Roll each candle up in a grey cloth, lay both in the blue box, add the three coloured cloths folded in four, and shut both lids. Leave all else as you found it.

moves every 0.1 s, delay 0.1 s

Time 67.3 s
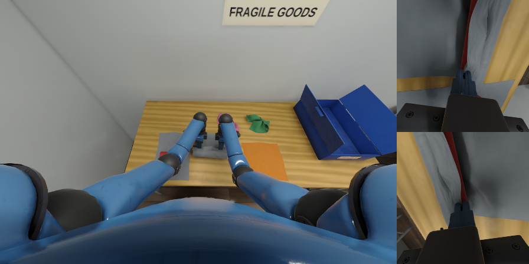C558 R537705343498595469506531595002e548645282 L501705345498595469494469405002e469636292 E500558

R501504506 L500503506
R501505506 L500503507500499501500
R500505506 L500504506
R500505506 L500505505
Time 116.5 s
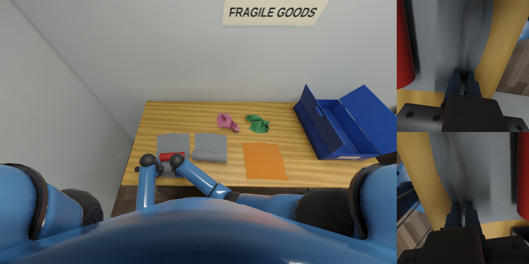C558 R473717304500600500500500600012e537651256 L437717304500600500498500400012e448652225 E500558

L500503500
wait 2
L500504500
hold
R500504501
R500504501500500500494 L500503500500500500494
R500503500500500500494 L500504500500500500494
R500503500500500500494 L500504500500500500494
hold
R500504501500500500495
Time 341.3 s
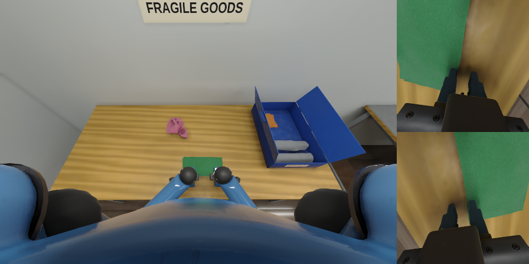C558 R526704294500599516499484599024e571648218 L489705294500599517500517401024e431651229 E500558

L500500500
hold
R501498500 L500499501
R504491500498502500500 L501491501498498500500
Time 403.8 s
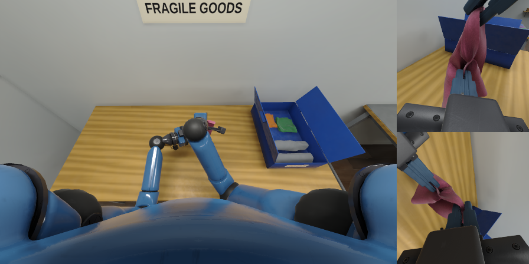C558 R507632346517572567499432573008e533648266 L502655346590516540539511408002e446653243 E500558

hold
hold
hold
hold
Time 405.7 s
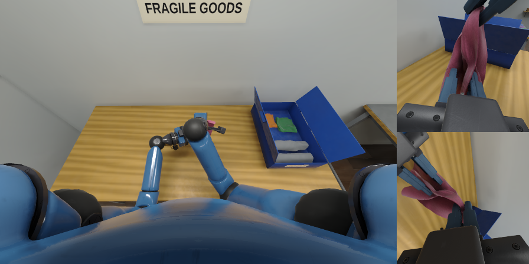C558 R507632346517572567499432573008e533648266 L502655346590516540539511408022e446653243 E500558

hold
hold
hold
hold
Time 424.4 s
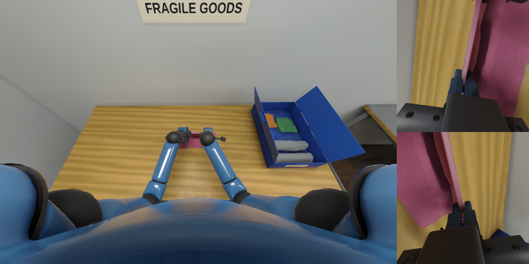C558 R516690365509577563499437578008e547652257 L484692366526575561500563422007e449653253 E500558

hold
R501500499
hold
hold
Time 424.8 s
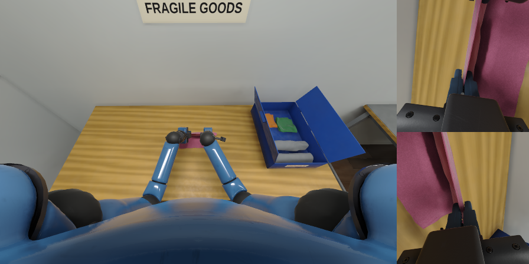C558 R516690364509577563499437578008e547652256 L484692366527574561500563423007e449653253 E500558

hold
hold
R501503497501500499500 L498503496
R501506493502501499500 L498505493501500500500
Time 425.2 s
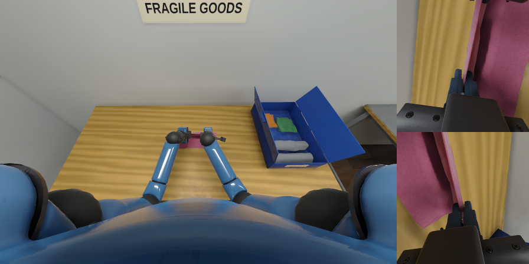C558 R516690364509577563499437577008e547652256 L484692366527574561500563423007e449653253 E500558

R501509490502501500500 L498507490503500500500
R500510488503500500500 L497509488504499499500
R500512487504500499500 L497510488503499499500
R500512487504501499500 L497510488503500499500
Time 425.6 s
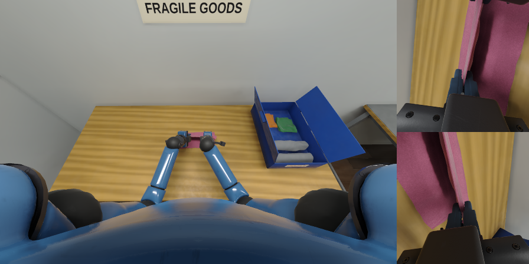C558 R516694360509574566499434575008e549653252 L483696362527572564501566425007e447653248 E500558

R501513488503501500500 L497510488503500499500
R501514488503500500500 L498511489503499500500
R501514488503500499500 L498511489503499500500
R500513489 L497511490503500499500
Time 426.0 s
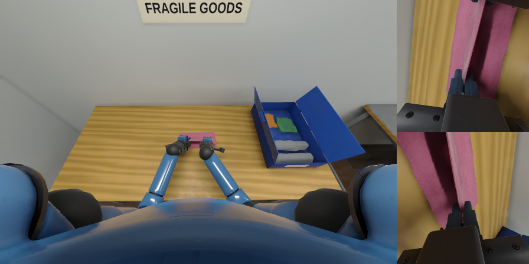C558 R516700355510571570499430571008e552653246 L483700357526569567501570428007e446653242 E500558

R500511491502500500500 L497509491502500499500
R501508493 L498506494
L498504497
R502502499
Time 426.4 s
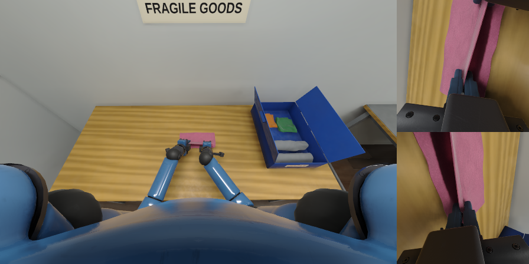C558 R515703352509569572499428570008e554653244 L483703355527567569501572430007e445653238 E500558

hold
hold
R502500499500501499510 L498499499501500500507
R502499499500501499508 L498499499501500500509
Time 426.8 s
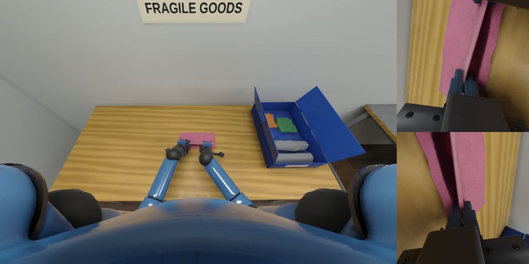C558 R515704352509569572499428570008e554653243 L483704354527567569500572430007e445653238 E500558

L498498499500499499500
R502498499500500499512 L498498498499499499513
R500497499 L500498498
R499498498 L500499498
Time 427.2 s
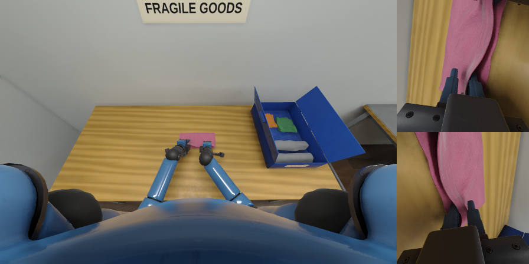C558 R516703351510569572499428570018e554653243 L482703354527567569501572430020e444653237 E500558

R500499495 L500499495
R500499492 L500499492
R500500488 L500500488
R500500485 L500500485
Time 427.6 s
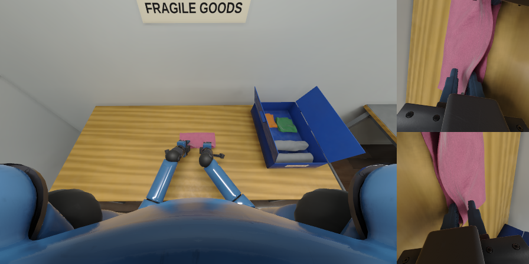C558 R516703349510569572499428569020e555653242 L482703351527567569501572430020e444653235 E500558

R500499483 L500499483
R500498483 L501498482
R500498483 L500498483
R500495484 L500496484
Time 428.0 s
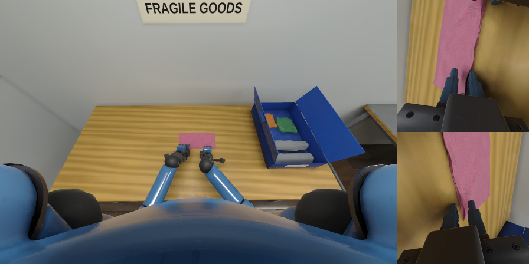C558 R516702341511569572499428569020e558653237 L482702344527567569501572430020e441652229 E500558

R500490486 L500490486
R500486489 L500486489
R501491494 L500491494
R500497498
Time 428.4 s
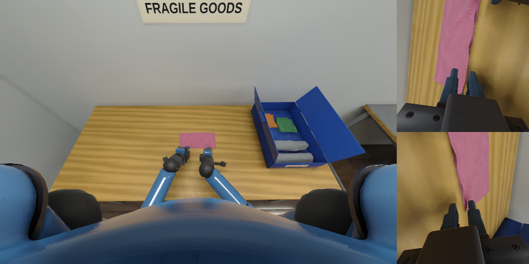C558 R516698336510569572499428569020e562653234 L482698338527567569501572430020e439651224 E500558

hold
hold
R499499502498502503525 L497498499
R498497504496504506500 L493496497499499501500
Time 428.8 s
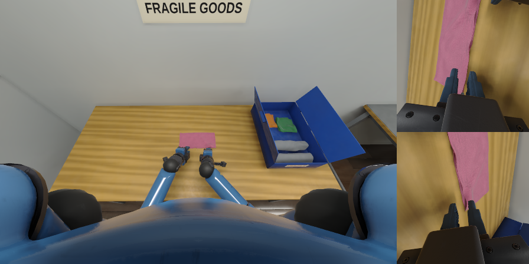C558 R516698335510569571499428570020e563653233 L482698338527567569501572430020e439651223 E500558

R497494506495507509500 L489496496
R496493507494508511500 L486496496498499502500
R496493508493509511500 L485495496498499502500
R496494508493509511500 L486495496498498502500
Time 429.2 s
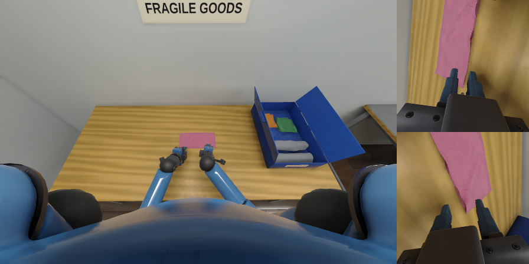C558 R514695338507576564517436575045e559653236 L477696337524569568501570429020e439651221 E500558

R496494508493509512500 L486494496498498502500
R495493507493509512515 L485494496498498502500
R495495508493510510500 L485495496498499502500
R495497508493511508500 L485495496498499502500
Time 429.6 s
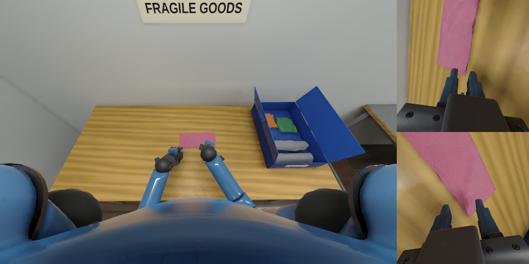C558 R512693342501584555538449577045e555653242 L471694335521572566501568427020e440650218 E500558

R494499509493512507500 L486495496498498502500
R494501509493513506500 L486495496497498502500
R494501508494514505500 L485496496497498502500
R494502508494514505500 L485497495498498502500
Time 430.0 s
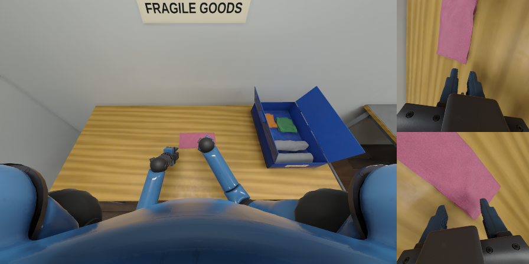C558 R510693345502589545557462573060e550653250 L464691333517575564500565424020e442650216 E500558

R493502508493514505500 L484497495498498502500
R493501508493514505500 L484497496498498502500
R494501509493513505500 L485498496498499503500
R494502509493513505500 L485498496497499503500
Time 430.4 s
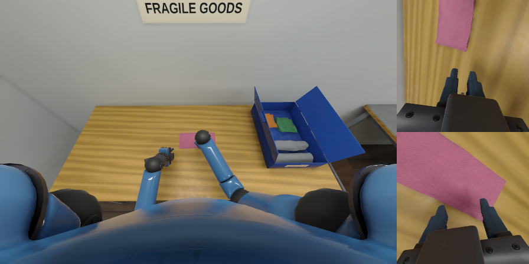C558 R507693349504593536574473562060e545652259 L457690331513577562501563422020e444649215 E500558

R493501509493514505500 L484498496497498502500
R493501508494514505500 L484498496498498502500
R493501508494514505500 L484498495498498503500
R493501508493514505500 L484498495497498503500
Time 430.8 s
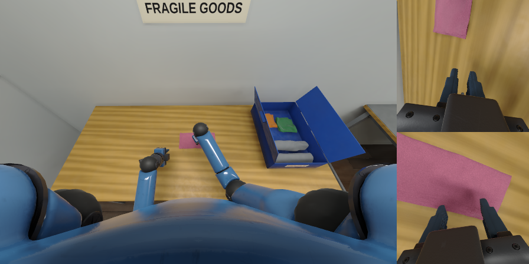C558 R504694353503597525587485547060e540649267 L451690329509580559500560420020e446649214 E500558

R493502508493513505500 L485498496497498503500
R493503509493513505500 L484498497498498502500
R494504509493514503500 L484498496498498502500
R494504509493514502500 L485498496498498503500
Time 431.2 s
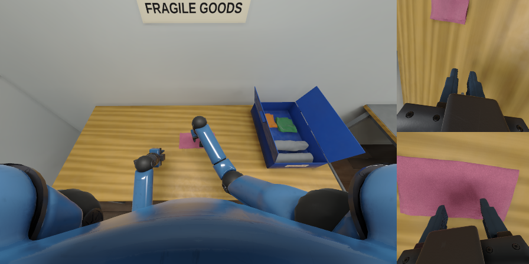C558 R501695357500599514596496529060e537646276 L444689327504582556500557417020e448649215 E500558

R494506509493514502500 L485498495497498503500
R495508509494514502500 L484498495497499502500
R496512508495512501500 L484499495497499501500
R497516506495510501500 L485500496497499501500
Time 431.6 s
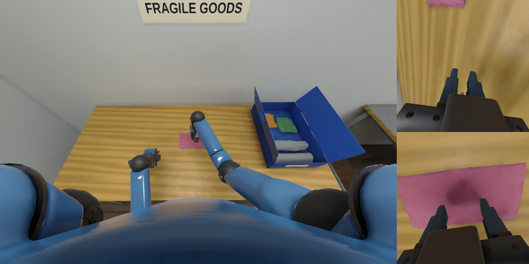C558 R498699361500600504600500508060e533641285 L437688325500585553500553415020e451649216 E500558

R498518503 L489500497
R499517501499502500500 L492500498499500500500
R499510500 L496500498499500500500
hold
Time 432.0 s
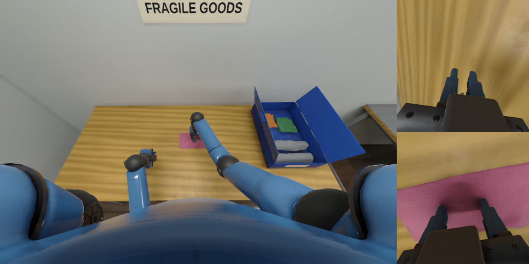C558 R498706362500600500600500500060e532637290 L432688324500586551501551414020e453650217 E500558

R500500499
hold
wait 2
R500500500
R500502500
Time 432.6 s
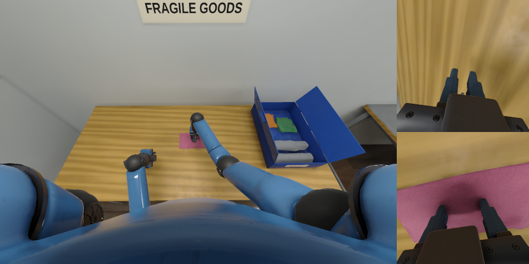C558 R498707362500600500600500500060e531637290 L432688324499586550500550414020e453650218 E500558

R500502500
R500501500
R500502500
R500502500
R500503500
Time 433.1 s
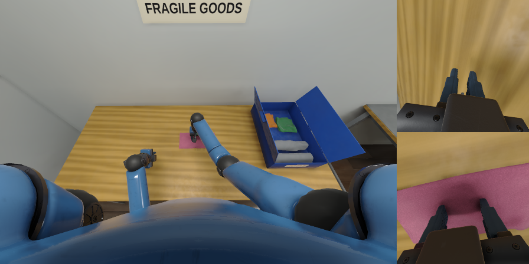C558 R497707362500600500600500500060e531637291 L432688324499586551500551414020e453650218 E500558

hold
R500503499500500500494
hold
R500503499500500500490
R500503498500500500490
R501503497500500500492
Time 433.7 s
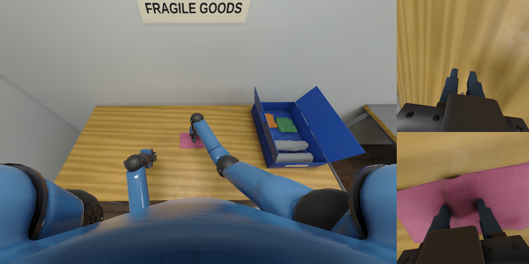C558 R497707362500600500600500500050e531637290 L432688324499586551500551414020e453650218 E500558

hold
R500503498500500500494
R500504497
R501504497499500500494
